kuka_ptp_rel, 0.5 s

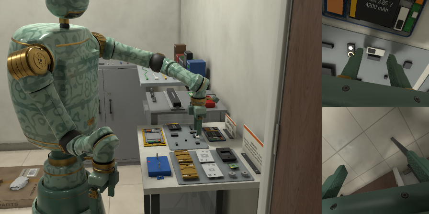R joints 24 -11 35 109 82 164 63, 373 -367 -9, -7 0 -100, 0 100 0, 110. L joints 77 31 -84 71 104 -97 -86, 563 211 35, 0 0 -100, 40 -92 0, 44. Torso joints 335. Base. Camera 808 -1204 604, -27 91 -31, 96 28 -1

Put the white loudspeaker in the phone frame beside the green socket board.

L: PTP_REL {A1 -0.51, A2 -0.44, A3 0.02, A4 -0.69, A5 -0.60, A6 0.58, A7 -0.44}
